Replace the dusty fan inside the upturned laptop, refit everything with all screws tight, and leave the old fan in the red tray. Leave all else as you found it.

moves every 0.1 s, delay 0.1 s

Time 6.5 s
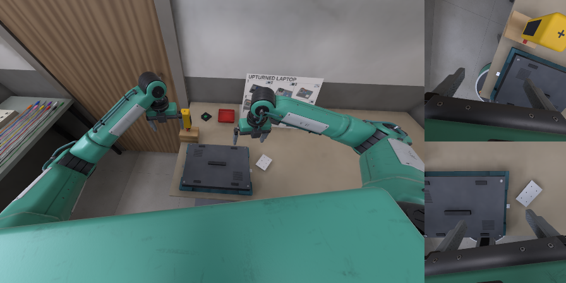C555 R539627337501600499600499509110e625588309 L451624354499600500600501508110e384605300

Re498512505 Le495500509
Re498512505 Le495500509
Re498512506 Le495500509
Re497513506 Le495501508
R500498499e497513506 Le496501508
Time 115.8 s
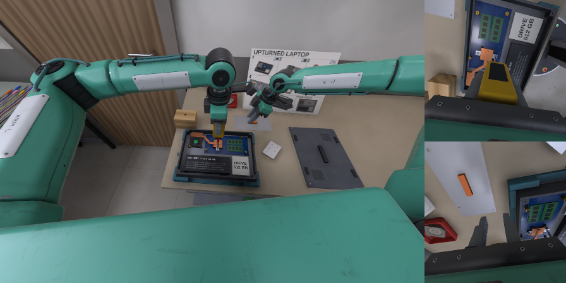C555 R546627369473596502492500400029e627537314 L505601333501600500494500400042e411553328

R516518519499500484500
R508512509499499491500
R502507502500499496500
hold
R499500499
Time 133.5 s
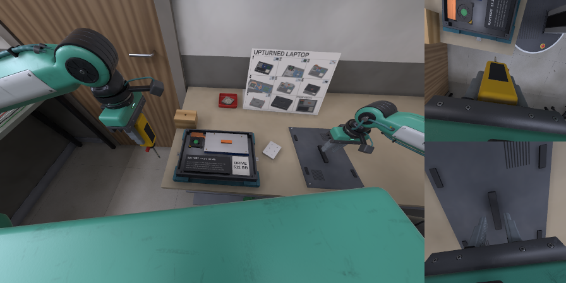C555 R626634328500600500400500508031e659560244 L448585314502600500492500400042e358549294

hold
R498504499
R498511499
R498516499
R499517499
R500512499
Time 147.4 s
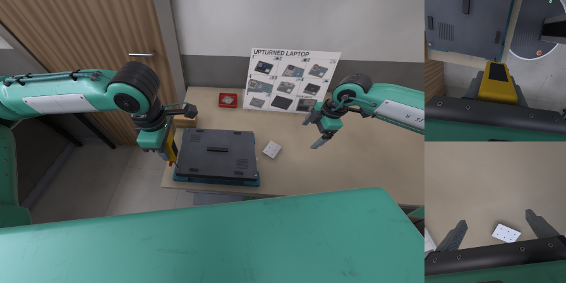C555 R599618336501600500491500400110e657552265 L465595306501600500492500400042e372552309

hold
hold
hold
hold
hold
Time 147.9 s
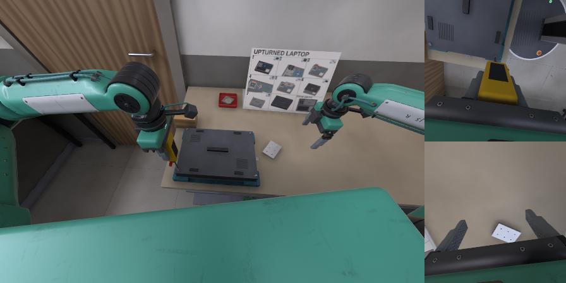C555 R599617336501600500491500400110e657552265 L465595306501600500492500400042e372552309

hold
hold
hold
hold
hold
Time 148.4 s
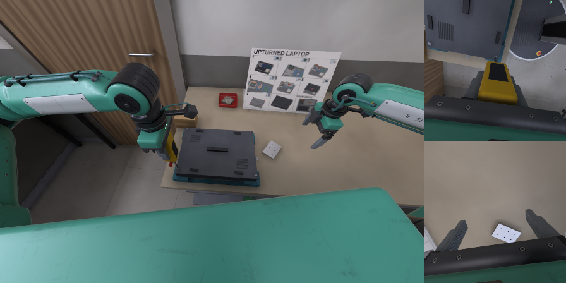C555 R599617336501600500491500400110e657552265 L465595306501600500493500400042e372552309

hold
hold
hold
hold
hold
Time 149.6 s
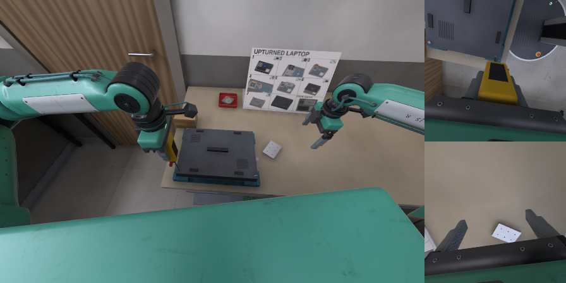C555 R599617336501600500491500400110e657552264 L465595306501600499496499400042e372551309

L516485497
L531488496
L547491497501501500500e550486530
L558494496
L563496494500501500500
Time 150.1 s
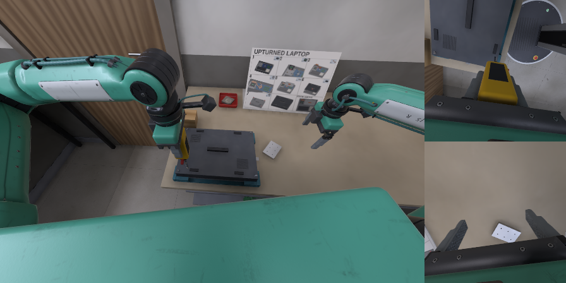C555 R599617336501600500491500400110e657552264 L482588305501600500496500400042e394543321

L564497493
L563498494500501499500
L562498495
L562498495500501499500
L559498495
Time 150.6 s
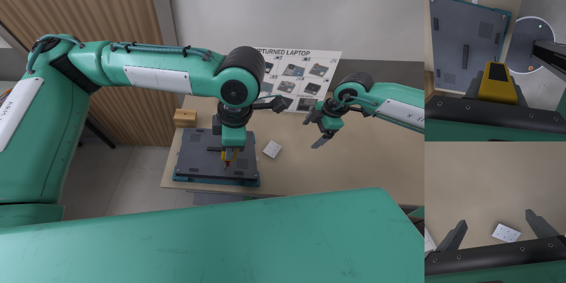C555 R599617336501600500491500400110e657552264 L517588302500600500494500400042e432540330

L549498495501501499500
L535498496501501499500e535496497
L521498498e522496497
L510498499
hold
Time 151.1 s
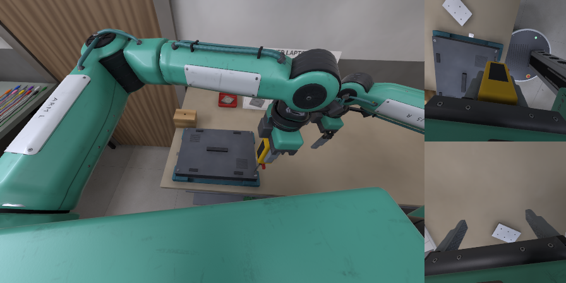C555 R598617336501600500491500400110e656552265 L537588300500600500493500400042e448539328

L500498499
hold
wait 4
L498499499
hold
L498498499
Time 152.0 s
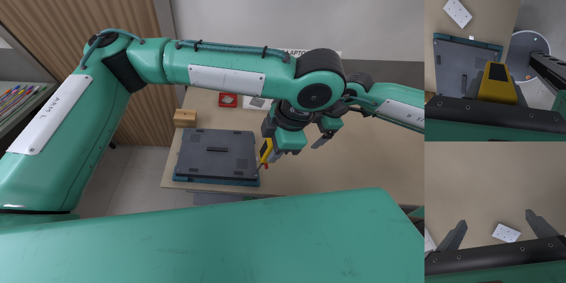C555 R598617336501600500491500400110e656552264 L539588300501600500493500400042e449539328

hold
hold
L499494499
L499488499
L499484498
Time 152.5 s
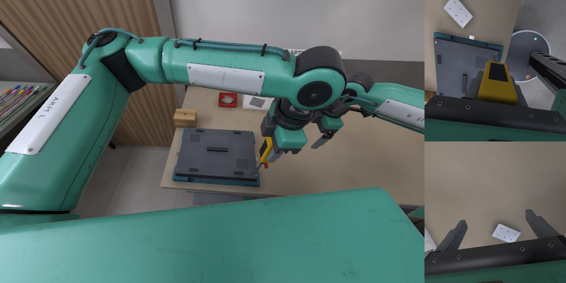C555 R598617336501600500491500400110e656552264 L538585300501600500493500400042e449538328

L499483498
L500486499
L500491499
L499496499
hold
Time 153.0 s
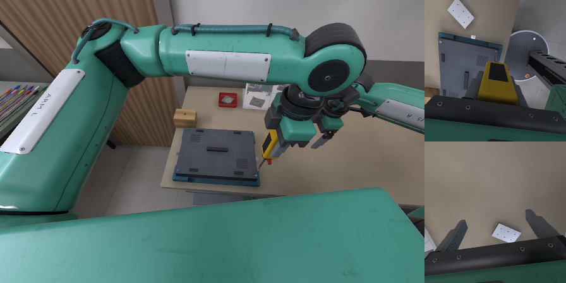C555 R598617336501600500491500400110e656552264 L539580300501600500493500400042e449535328

hold
hold
B500497498
B499487492
B497473484
B495461476
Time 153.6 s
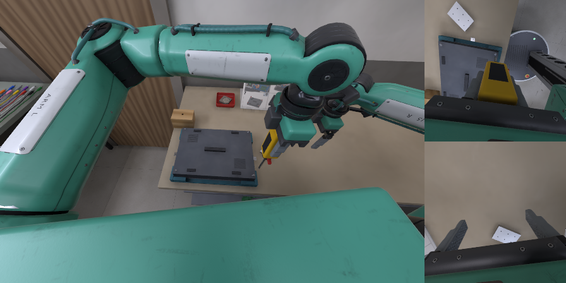C555 R600616336501600500491500400110e659552264 L539580300502600500493500400042e452535327

B493452471
B493449468
B494450469
B494454471
B495463477
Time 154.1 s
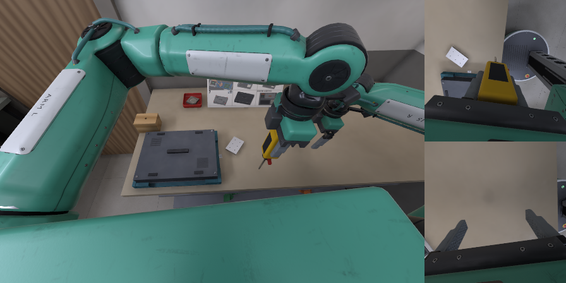C555 R598617336500600500491500400110e653552266 L538580300501600500493500400042e445535327

B497476485
B499489493
hold
hold
hold
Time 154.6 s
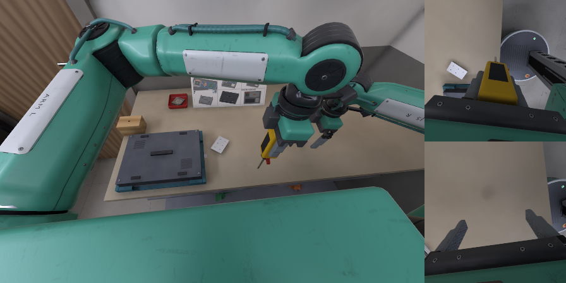C555 R598617336501600500491500400110e656552265 L538580300501600500493500400042e449535328

hold
hold
hold
hold
hold
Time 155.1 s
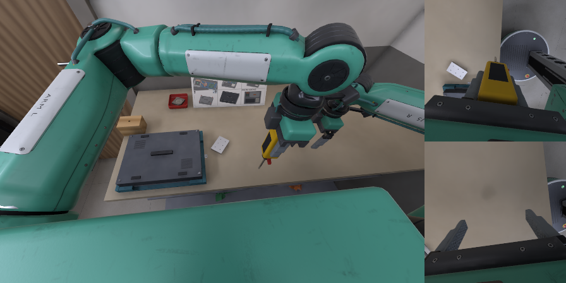C555 R598617336501600500491500400110e656552264 L538580300501600500493500400042e449535328

hold
R495495497500496500460 L496495504
R487491495500489500460 L491491511
R473491491500478500460 L482485521
R460494487500468500460 L474479531
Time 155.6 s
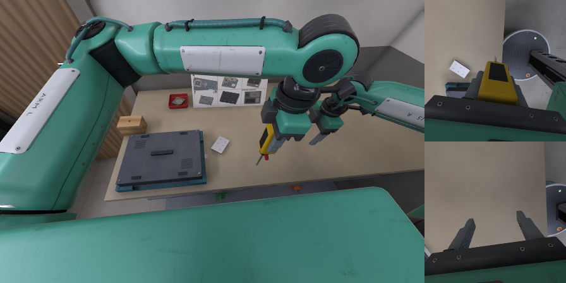C555 R592614334500600500510500400059e655551267 L535577306501600500493500400042e444534328

R452497484500461499474 L469475538
R450500483500457499500e487489535 L468474542e466483496
R449501483500456500500e483487539 L468472543e466476493
R448501482500455500500e479488542 L468471543e470481493
R448501482499455500500e474489546 L467472542e472478490
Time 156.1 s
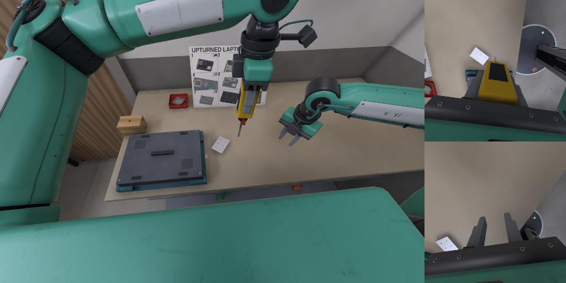C555 R568615327501600501573500432033e650547282 L520565327501600500493500400042e429528327

R448501482499456500500e469490548 L467472543501500500500e477479490
R447502482500456500500e464491549 L468472542e481488493
R447502482500456501500e459492548 L470475539e486486492
R448501482500456501500e454493546 L475479531e490481490
R449501481500456500500e449495544 L483484521e495489494
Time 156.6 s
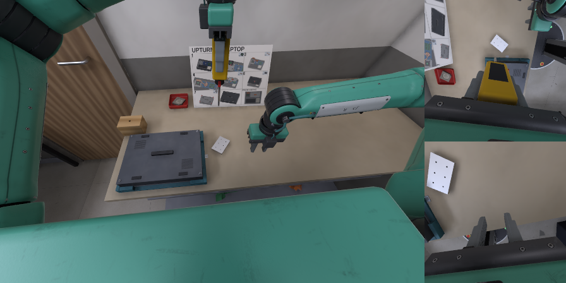C555 R540616317500600501599500512033e632541309 L503551350501600500493500400042e417518322

R449501481500456500500e444496541 L490489512e499496498
R448502483500456500500e441498537 L494494506e499499499
R448502482500456500500e439500532 L497497501e499500500
R448502482500456500500e438501527 L499498499
R449502482500456500500e440502522 L500498498500500499500
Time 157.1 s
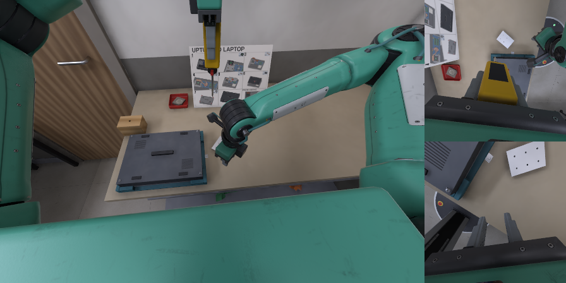C555 R512617308500600501555499583033e600538331 L499548356500600500493500400042e416515320

R452504483500458500500e442504516
R460506486500466501500
R471507489500475501500
R484506494500486500500
R494506497500494500500
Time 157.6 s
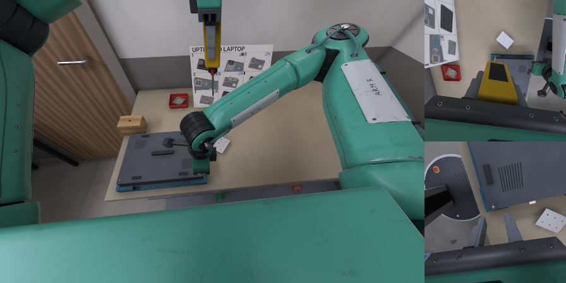C555 R490621302500600500493500600033e570541340 L500547356501600500493500400042e416515320

hold
R500500499
hold
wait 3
R501500498 L501498498
R502500498
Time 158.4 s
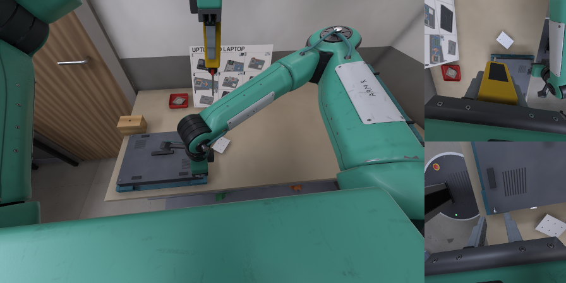C555 R490622302500600500492500600033e569542340 L500547356501600500493500400042e416515320

R501500499
hold
hold
R500504499500503500485
R501510499500506500500
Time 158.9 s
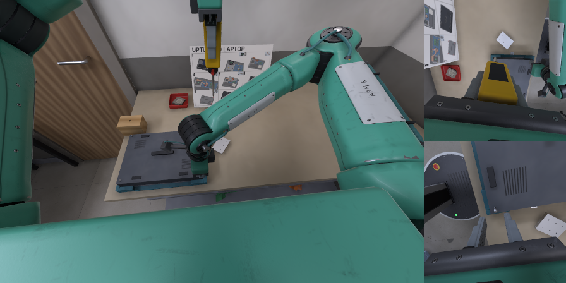C555 R490623302500600500494500600033e569542340 L500547356501600500493500400042e416515320

R501513499500506500500
R501514499500504500500
R501511499
R500507499
R500503499
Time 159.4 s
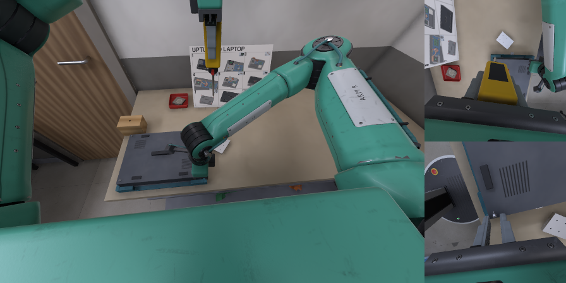C555 R490629302500600500500500600018e569546341 L500547356501600500493500400042e416515320

hold
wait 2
R500500499500501500500
hold
hold
R500499499500500500497
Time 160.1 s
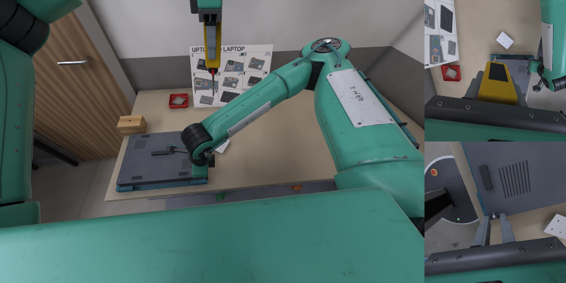C555 R490630302500600500501500600018e569547341 L500547356501600500493500400042e416515320

hold
R500499499501500500497
hold
R500499498500500500497
hold
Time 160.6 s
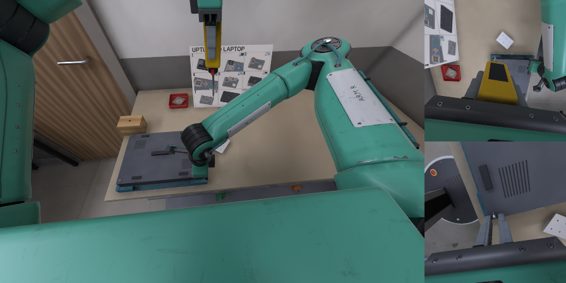C555 R490629302500600500501500600012e569547341 L500547356501600500493500400042e416515320

R500500499500500500497
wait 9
R499499499
R499498499
R498498499
hold
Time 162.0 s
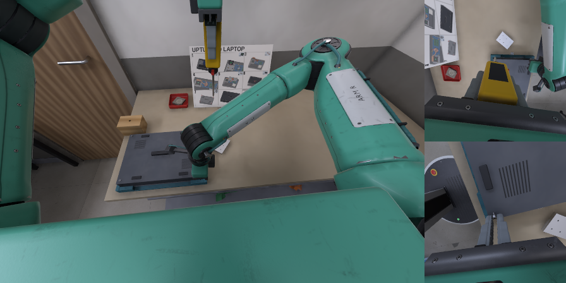C555 R490629302500600500501500600008e569547341 L500547356501600500493500400042e416515320

R497498499
hold
R497499499
R497499499
R497499499
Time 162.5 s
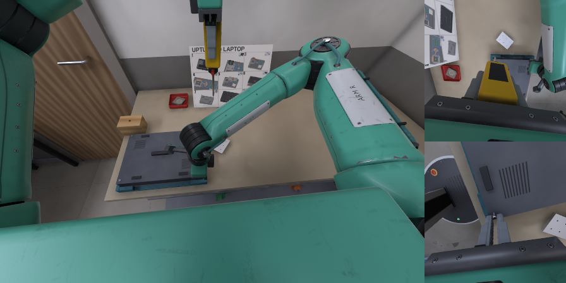C555 R490629302500600500501500600008e568547341 L500547356501600500493500400042e416515320

hold
hold
R499500499
R499500500
R498500500
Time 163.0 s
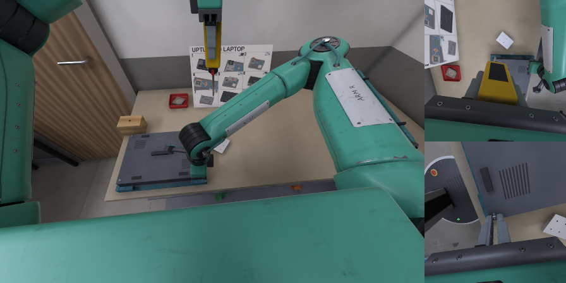C555 R489629302500600500501500600008e568547341 L500547356501600500493500400042e416515320

R497500499
R497500498
R499500497
R500500497
R501500498
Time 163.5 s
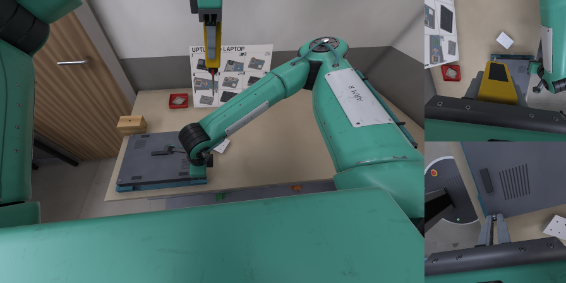C555 R489629301500600500501500600008e567547341 L500547356501600500493500400042e416515320

R501500500
R500500500
R499500500
R498500499
R498500498
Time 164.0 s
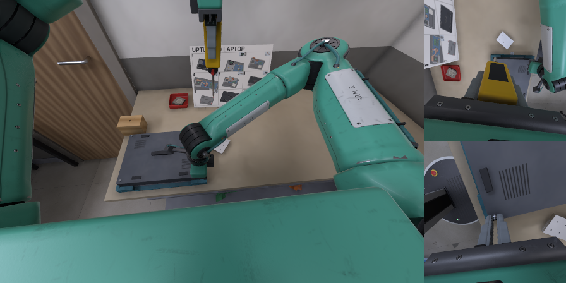C555 R489629302500600500501500600008e568547341 L500547356501600500493500400042e416515320

R499500497
hold
hold
R499501499
hold
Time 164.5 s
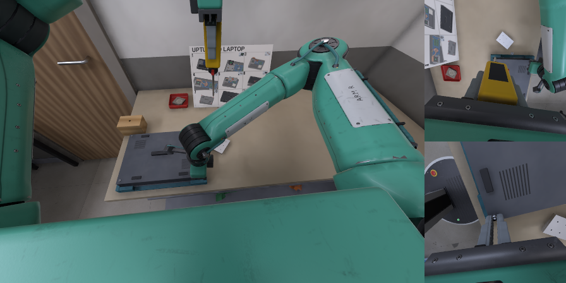C555 R489629302500600500501500600008e567547341 L500547356501600500493500400042e416515320

hold
R500500499500499500508 L500498499
hold
R500500498500500500500
hold
hold
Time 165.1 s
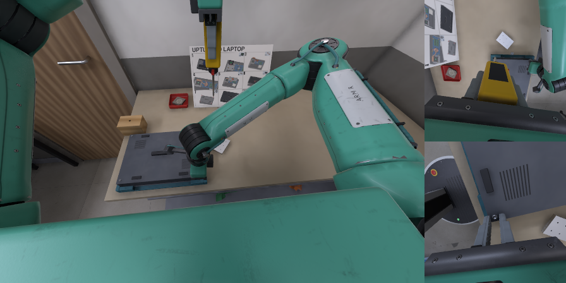C555 R489630302500600500500500600016e567547341 L500547356501600500493500400042e416515320

hold
R500495499
R500489499
R500485499
R500484499
R500487499
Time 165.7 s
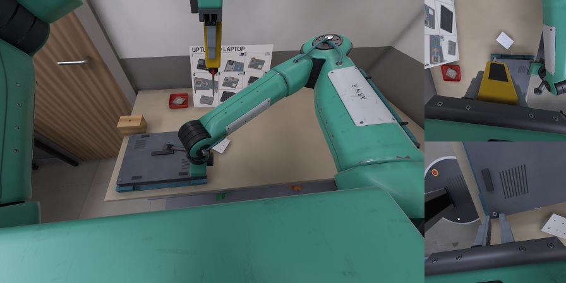C555 R489625301500600500500500600016e568544341 L500547356501600500493500400042e416515320

R499492499500500500517
hold
R500499499
hold
hold
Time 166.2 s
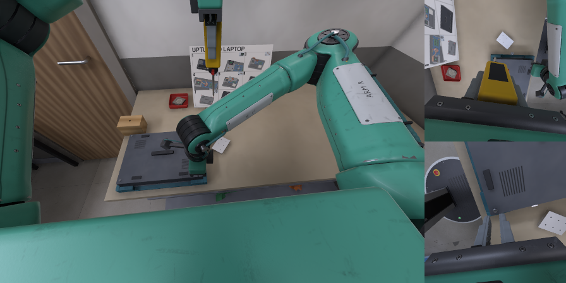C555 R489622302500600500500500600016e569543341 L500547356501600500493500400042e416515320

hold
hold
hold
R503498501500506500533e507497500
R508497504500513500500
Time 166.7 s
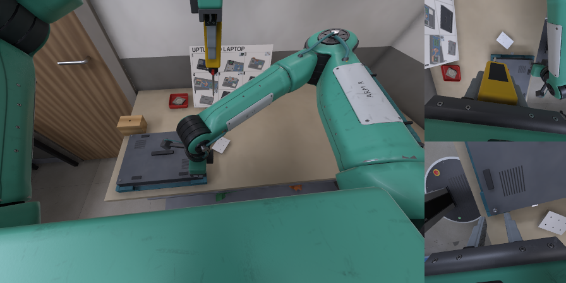C555 R490622302500600500504500600054e569542340 L500548356501600500493500400042e416515320

R514495508500523500500
R520493511500533500500
R524492514500541500500
R526492515500544500500e539494492
R527492515500545500500e539493490
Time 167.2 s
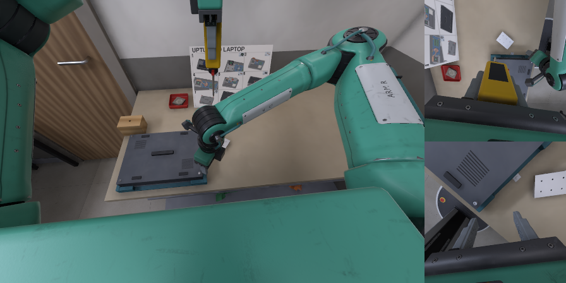C555 R499619308500600500557500582066e581541338 L500548356501600500493500400042e416515320

R527491515500545500500e537495488
R527491515500545500500e536495486
R527491515500545500500 L499499497
R526491516500545500500 L498502492
R526491516500545500500 L496508485500499500500
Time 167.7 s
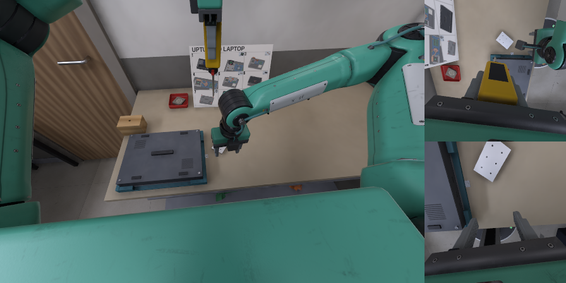C555 R515614316500600500600500509066e601538331 L500548355501600500493500400042e415515320

R526491515499545500500e532496482 L492518472500497500500
R526491515499545500500e530495481 L489526460500496500500
R526491515500545500500e527498482 L487532452500496500500e473510495
R526492515500545499500e525499482 L487535449499496500500e474511496
R526491515500544499500e523499482 L487536448499496500500e477512496
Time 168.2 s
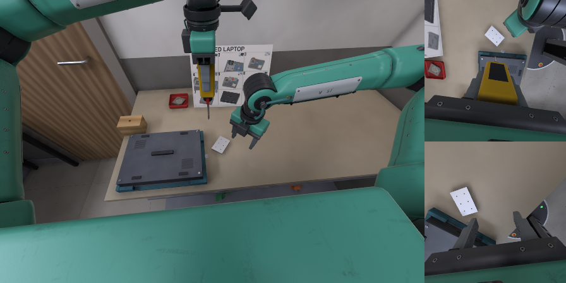C555 R531610326500600500564500423066e621536318 L494564333501600501500501400042e402520318

R524492515500542500500e521499482 L487536447499495500500e480513496
R520493512500535500500 L487536447499495500500e484512497
R515494508500526500500 L487534451499496500500e488511498
R509496505500516499500 L489528459499497500500
R504498502500508499500 L492520469499497500500
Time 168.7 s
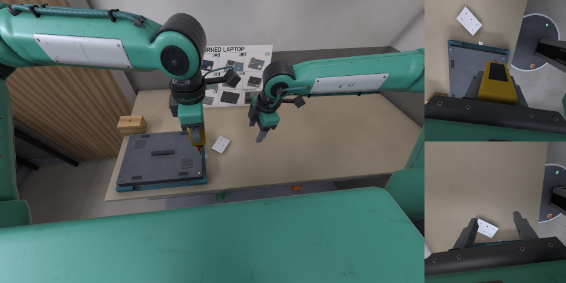C555 R541607332499600500513500401066e629536311 L488582309502600501507500400042e394524317

L494512481
L497505489
R500499499501500500500 L499501495
hold
hold
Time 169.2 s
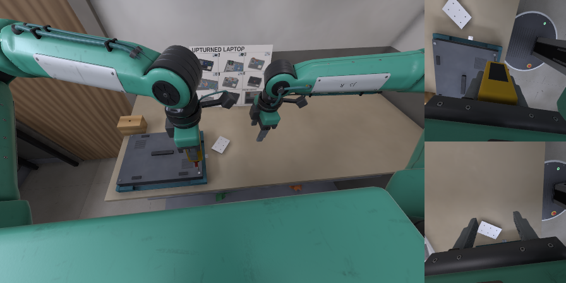C555 R542607333500600500508500400066e630536310 L486587302502600500509500400042e393527317

hold
hold
hold
R498499499
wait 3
L499504499501500500500
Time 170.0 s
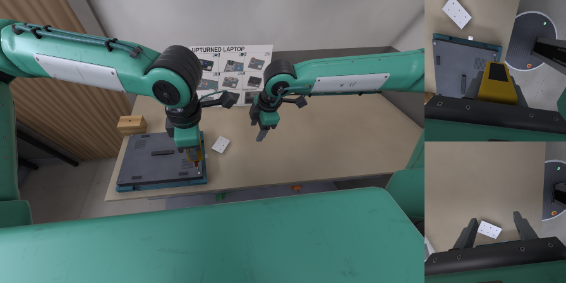C555 R541607333500600500508500400066e630536310 L486587302502600500509500400042e393527317

L499509499
L499513499
L499514499500499500500
L499512498
L499509498
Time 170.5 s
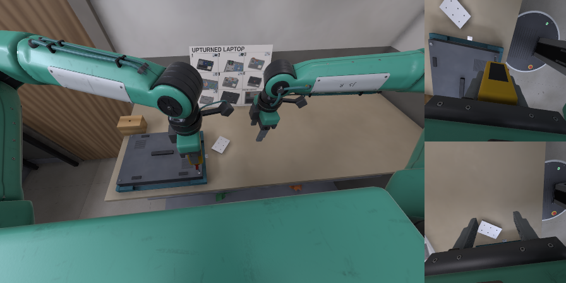C555 R541607333500600500508500400066e630536310 L486594302501600500510500400042e394530318

L499507499
hold
hold
hold
hold
